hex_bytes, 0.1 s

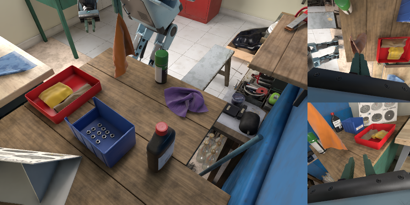R -363 597 1072, 16 34 -93, -99 1 -17, 25. L -159 394 870, 0 100 0, -79 0 -62, 2. Base. Camera 750, -1 75 66, 100 1 0

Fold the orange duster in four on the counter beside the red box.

800800800800800800C59800800800800800800FE0800800800
